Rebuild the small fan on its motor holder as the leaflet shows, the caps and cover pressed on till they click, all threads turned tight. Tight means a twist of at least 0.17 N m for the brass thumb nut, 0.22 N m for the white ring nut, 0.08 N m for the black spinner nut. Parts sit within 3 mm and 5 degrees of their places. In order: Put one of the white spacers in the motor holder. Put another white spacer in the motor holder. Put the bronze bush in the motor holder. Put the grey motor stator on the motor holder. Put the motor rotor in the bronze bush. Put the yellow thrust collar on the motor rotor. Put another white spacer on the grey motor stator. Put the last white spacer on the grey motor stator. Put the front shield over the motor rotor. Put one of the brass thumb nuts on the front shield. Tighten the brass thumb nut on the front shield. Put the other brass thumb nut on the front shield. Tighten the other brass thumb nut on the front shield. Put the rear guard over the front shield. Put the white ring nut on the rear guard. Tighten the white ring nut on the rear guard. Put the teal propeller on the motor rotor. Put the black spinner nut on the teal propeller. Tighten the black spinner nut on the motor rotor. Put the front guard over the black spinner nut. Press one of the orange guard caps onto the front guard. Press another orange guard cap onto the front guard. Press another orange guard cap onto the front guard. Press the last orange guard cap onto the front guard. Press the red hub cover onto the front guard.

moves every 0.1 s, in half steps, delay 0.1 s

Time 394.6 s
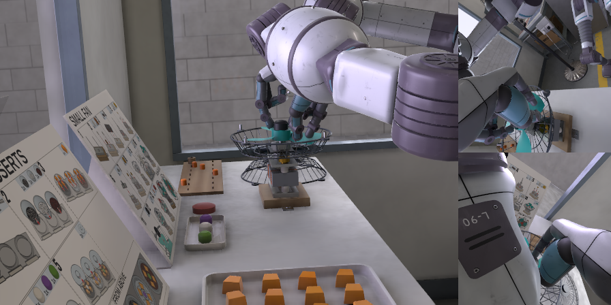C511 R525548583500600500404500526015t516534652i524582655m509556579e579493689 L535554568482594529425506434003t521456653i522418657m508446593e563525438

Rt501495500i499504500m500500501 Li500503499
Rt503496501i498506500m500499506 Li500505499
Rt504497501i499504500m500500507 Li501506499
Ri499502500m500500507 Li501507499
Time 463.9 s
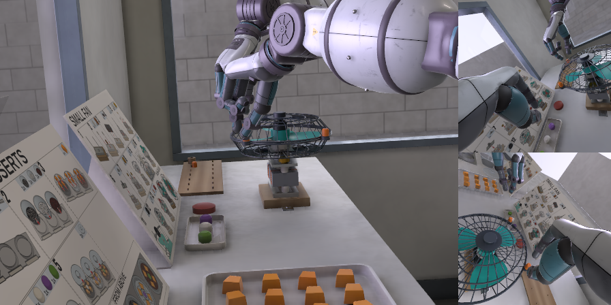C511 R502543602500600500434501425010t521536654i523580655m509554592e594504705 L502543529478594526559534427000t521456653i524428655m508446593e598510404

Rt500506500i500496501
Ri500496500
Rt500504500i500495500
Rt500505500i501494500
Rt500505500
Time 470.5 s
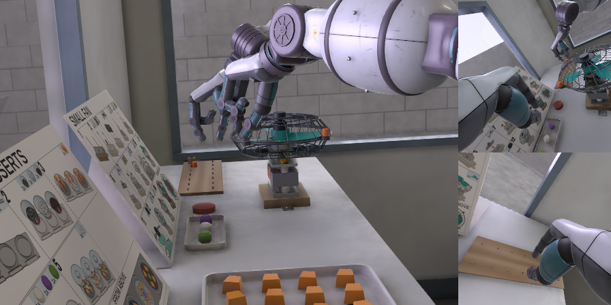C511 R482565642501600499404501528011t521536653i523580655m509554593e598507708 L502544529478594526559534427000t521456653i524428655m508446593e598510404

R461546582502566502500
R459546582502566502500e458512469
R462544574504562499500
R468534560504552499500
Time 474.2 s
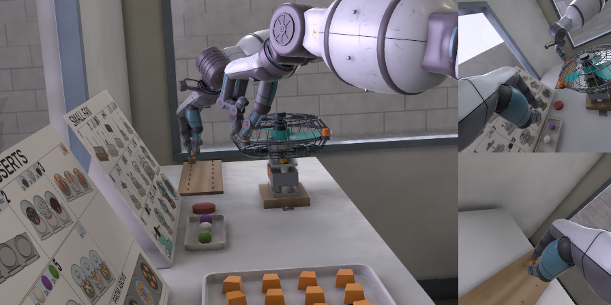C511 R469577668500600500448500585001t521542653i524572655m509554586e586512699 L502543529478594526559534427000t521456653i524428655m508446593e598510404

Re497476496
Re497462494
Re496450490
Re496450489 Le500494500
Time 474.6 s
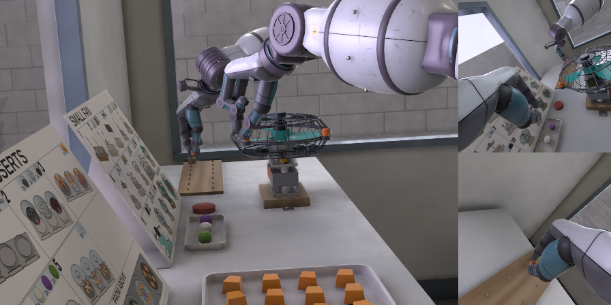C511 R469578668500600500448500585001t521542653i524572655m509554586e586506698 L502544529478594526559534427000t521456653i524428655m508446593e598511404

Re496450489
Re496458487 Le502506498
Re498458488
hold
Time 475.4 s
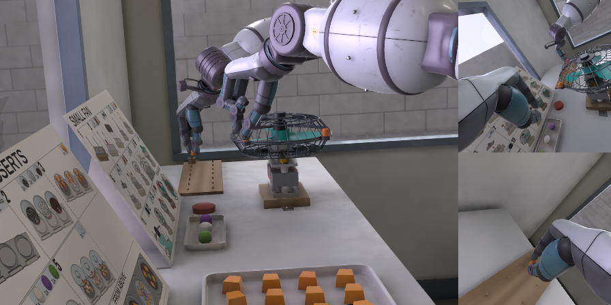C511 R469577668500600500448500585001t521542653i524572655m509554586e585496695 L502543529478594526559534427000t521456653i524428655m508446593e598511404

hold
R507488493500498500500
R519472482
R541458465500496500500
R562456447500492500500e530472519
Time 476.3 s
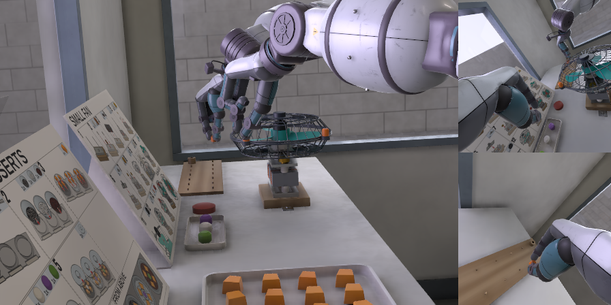C511 R489564651499600501441499581000t521542653i524572655m509554586e594489701 L502543529478594526559534427000t521456653i524428655m508446593e598510404

R578460432500492498500e519506517
R579460431499492496500e516496511
R579458431497490496500e515480504
R579458429499490496500e510478500
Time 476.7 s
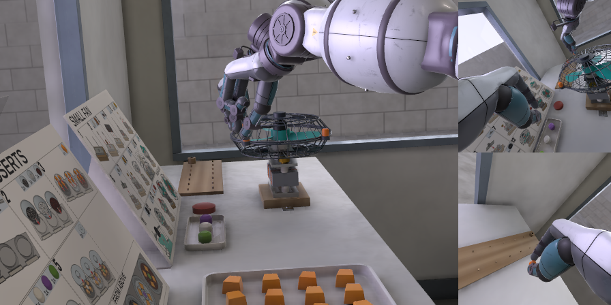C511 R504556638499600501436499577001t521542653i524572655m509554586e598488704 L502543529478594526559534427000t521456653i524428655m508446593e598510404

R578458432500492498500e508474497
R578460432500492498500e505472495
R578458432497490496500e505468491
R579458429499490496500
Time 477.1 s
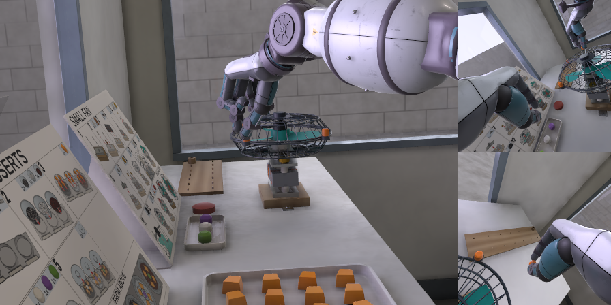C511 R518549627499600501432499573001t521542653i524572655m509554586e599484704 L502543529478594526559534427000t521456653i524428655m508446593e598510404

R579458429499490496500
R579460429500492498500
R576470432500492498500e490464477
R572486437500492498500
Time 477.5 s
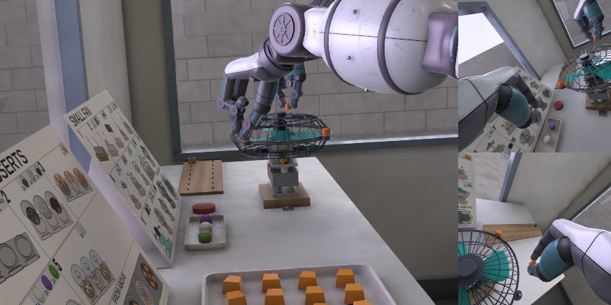C511 R536540612499600501427499568001t521542653i524572655m509554586e598477700 L502543529478594526559534427000t521456653i524428655m508446593e598510404

R556512450499494496500
R532536472499496496500
R510540490
R502522498
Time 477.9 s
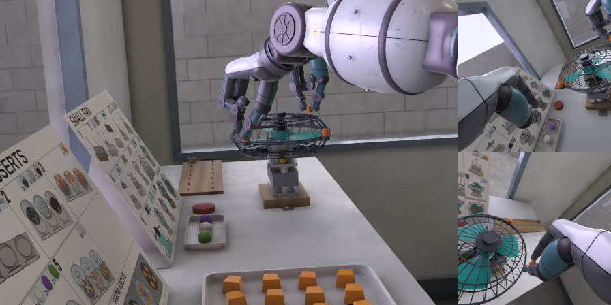C511 R544545605500600501425499566001t521542653i524572655m509554586e594476697 L502543529478594526559534427000t521456653i524428655m508446593e598510404

hold
hold
hold
R500504500
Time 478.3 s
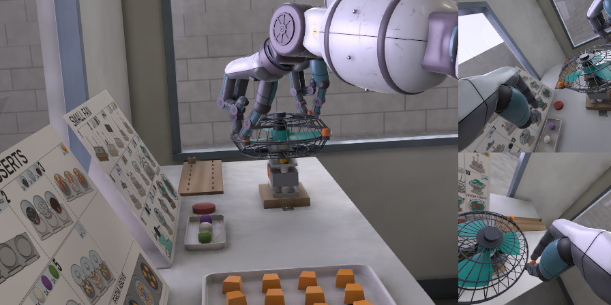C511 R544545605500600501425500566000t521542653i524572655m509554586e594476697 L502543529478594526559534427000t521456653i524428655m508446593e598510404

R500506500
R500508500
R500508500
R500510500
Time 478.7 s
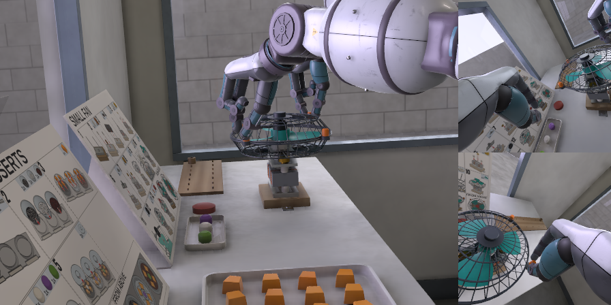C511 R544547605500600500425500566000t521542653i524572655m509554586e594477697 L502543529478594526559534427000t521456653i524428655m508446593e598510404

R500508500
R500506500
hold
hold
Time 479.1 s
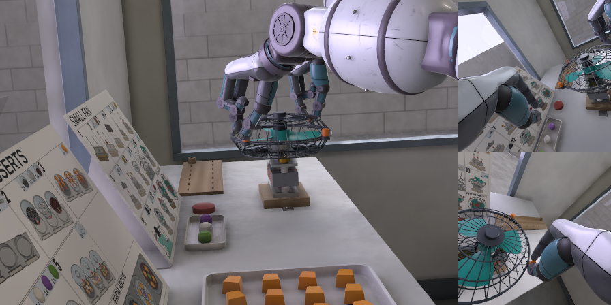C511 R544548605500600500425500566000t521542653i524572655m509554586e593478697 L502543529478594526559534427000t521456653i524428655m508446593e598510404

hold
R500504500e502494502
R500508502
R500508500
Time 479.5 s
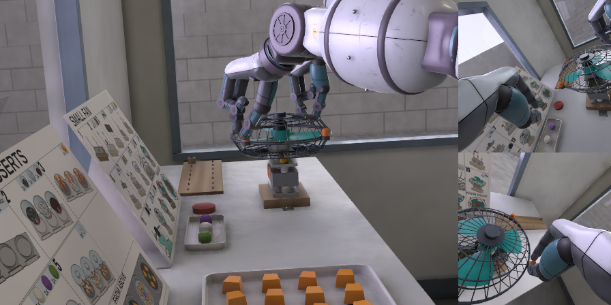C511 R544549605500600500425500566000t521542653i524572655m509554586e594477697 L502543529478594526559534427000t521456653i524428655m508446593e598510404

hold
hold
hold
Rt500504499i500496499m500500499
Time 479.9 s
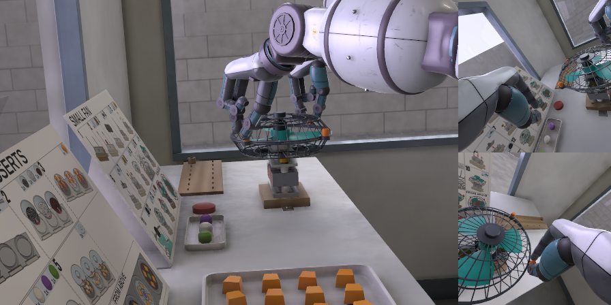C511 R544549605501600500425500566000t521542653i524572655m509554586e593478696 L502543529478594526559534427000t521456653i524428655m508446593e598510404

Rt500501500i500499500
Rt500499500i500501500m500500501
Rm500500501
Rt500499500i500501500
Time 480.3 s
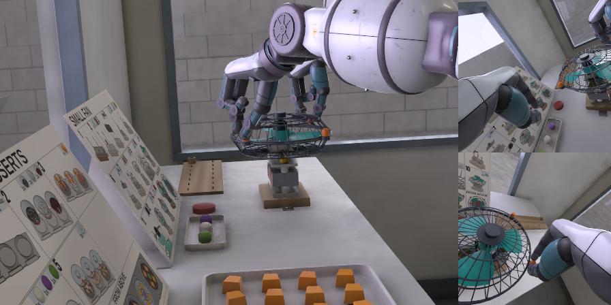C511 R544549605500600500425500566003t521541654i524574656m509554587e593478696 L502543529478594526559534427000t521456653i524428655m508446593e598510404

Rt500499500i500501500
Rt501497500i500503500
Rt500494500i499506500m500500502
Rt500496500m500500504
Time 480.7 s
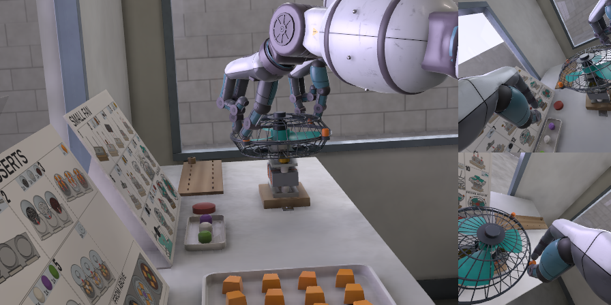C511 R544549605500600500425500566005t522539654i524575656m509554587e593478696 L502543529478594526559534427000t521456653i524428655m508446593e598510404

Rt500499500i499503500m500500503
Ri500501499m500500503
Ri500500499m500500503
hold
hold
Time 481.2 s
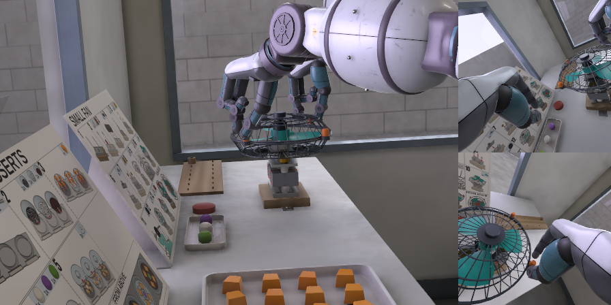C511 R544549605500600500425500566010t521537654i523579655m509554592e593478696 L502543529478594526559534427000t521456653i524428655m508446593e598510404

R500498500
R500486500
R500474500
R502470500
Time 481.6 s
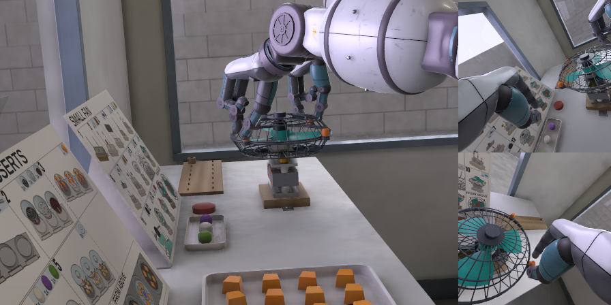C511 R544547605500600500425500566010t521537654i523580655m509554593e594477697 L502543529478594526559534427000t521456653i524428655m508446593e598510404

R502474500
R500484500
hold
hold
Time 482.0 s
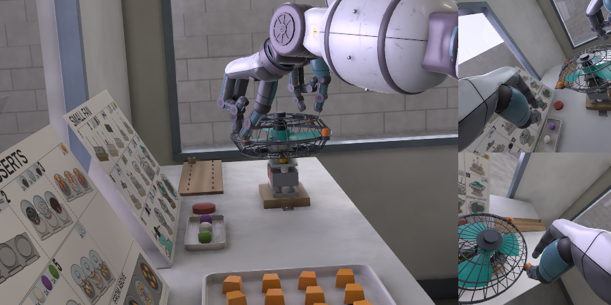C511 R544543605500600500425500566010t521537654i523580655m509554593e595475697 L502543529478594526559534427000t521456653i524428655m508446593e598510404

Rt500503500i500499500
Rt500506500i500496500
hold
Rt500506500i501495500
Rt500505500i501495500
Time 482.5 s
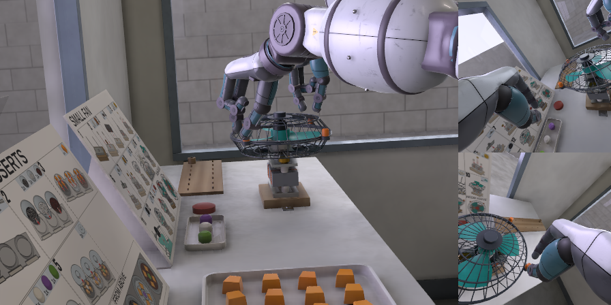C511 R544543605500600500425500566003t522542654i524576655m509554593e595475697 L502543529478594526559534427000t521456653i524428655m508446593e598510404

Rt500505500
Rt500505499i501495500
Rt500505499i500496500
Rt500504500i500495500
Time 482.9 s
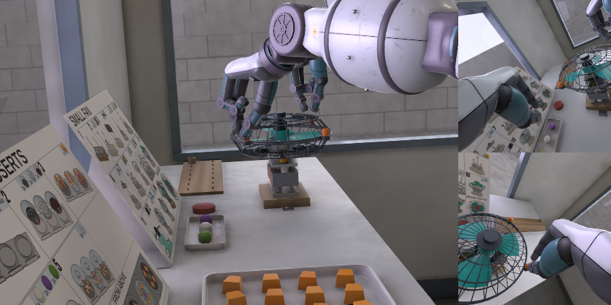C511 R544543605500600500425500566000t522548653i525570655m509554593e595475697 L502543529478594526559534427000t521456653i524428655m508446593e598510404

Ri500495500
Rt500502499i501497499
R500510502t501511496i502488496m500500497
R500520502t500506498i501494498m500499496
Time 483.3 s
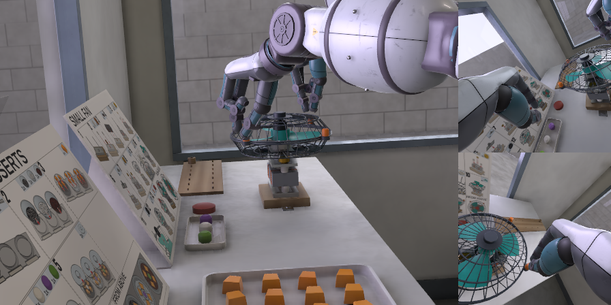C511 R544543605500600500425500566000t522550653i525567655m509554593e595476697 L502543529478594526559534427000t521456653i524428655m508446593e598510404

R500524502t500504499i501496499m500499496
R500520500m500500496e498502500
R500518500
R502518500t501507498i501493498m500501498
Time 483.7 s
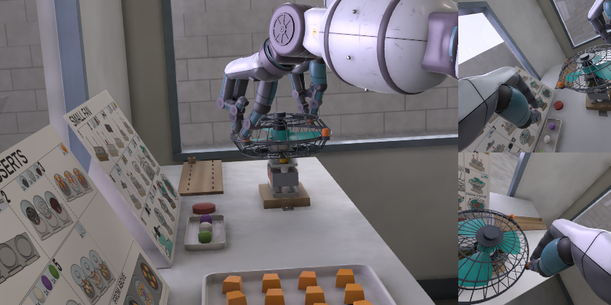C511 R544547605501600500425500566000t521551653i525567655m509553588e594477697 L502543529478594526559534427000t521456653i524428655m508446593e598510404

R500518500
R500514500m500500501
R500500502
R500484502
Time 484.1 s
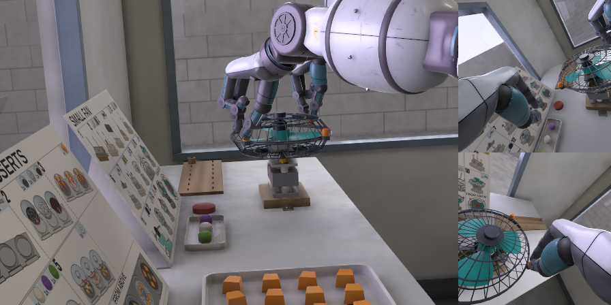C511 R544548605500600500425500566000t521551653i525567655m509554586e594477697 L503543529478594526559534427000t521456653i524428655m508446593e598510404

R500474500
R500466498t501507498i501492498
R500476500t501508497i501491497
R500490500t501509497i501490496m500500499
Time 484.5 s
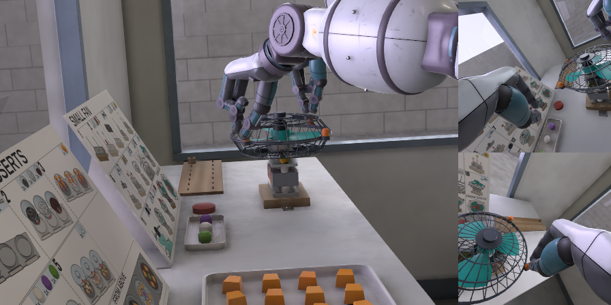C511 R544543605500600500425500566000t521551653i525566655m509554587e595476697 L502543529478594526559534427000t521456653i524428655m508446593e598510404

Rt501510497i501490496
Rt501512496i502489496m500500498
Rt501512496i502488496
Rt501510497i501490497
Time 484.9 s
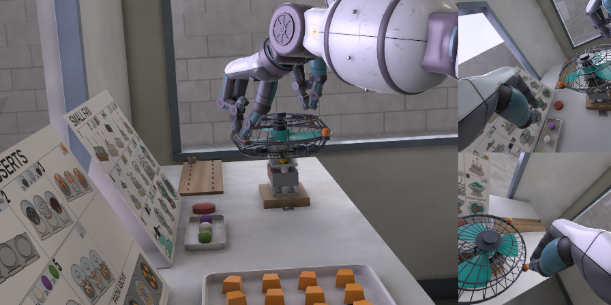C511 R544542605500600500425500566000t521551653i525566655m509554585e595475697 L502543529478594526559534427000t521456653i524428655m508446593e598510404

Rt501499499i500501499m500500503
Rt500487500i498514501m500500506
Rt500484500i498516500m500500507
Ri499512500
hold
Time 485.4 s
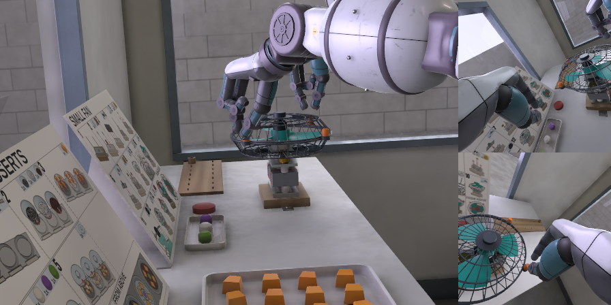C511 R544542605500600500425500566007t521539653i523579655m509554592e595475697 L502543529478594526559534427000t521456653i524428655m508446593e598510404

hold
Ri499501500
hold
hold
R500510500t500501500
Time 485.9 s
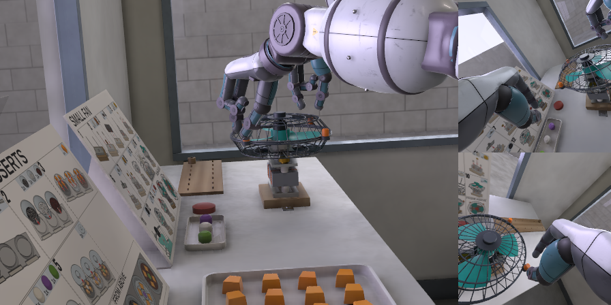C511 R544542605500600500425500566013t521535653i523581655m509554593e595475697 L502543529478594526559534427000t521456653i524428655m508446593e598510404

R500526500e496506503
R500538502e494512501
R498540502e492514499
R498530500
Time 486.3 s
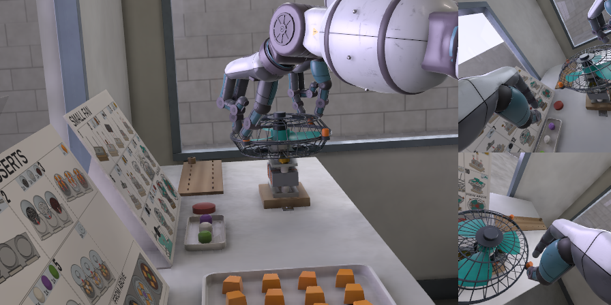C511 R544548605501600501425500566012t521536653i523581655m509554593e594477697 L502543529478594526559534427000t521456653i524428655m508446593e598510404

R500516500
R500504500
hold
hold
Rt500501500i500499500
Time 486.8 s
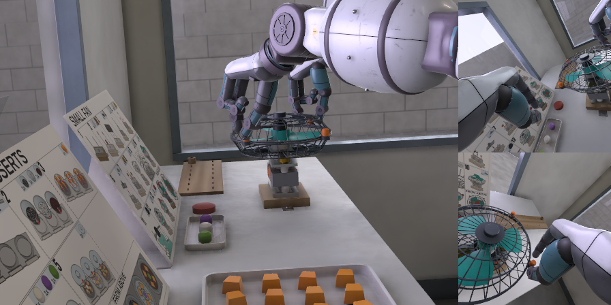C511 R544550605500600500425500566012t521536653i523581655m509554593e593478697 L502543529478594526559534427000t521456653i524428655m508446593e598510404

Rt500504500i500496500
hold
Rt500504500i500495500
Rt500503500i500495500
Rt500503500
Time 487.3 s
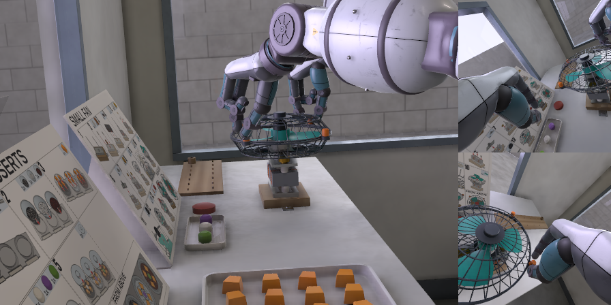C511 R544550605500600500425500566005t521540653i523577655m509554593e593478697 L502543529478594526559534427000t521456653i524428655m508446593e598510404

Rt500499500i501495500
Ri501495500
Ri501495500
Rt500504499i500496498
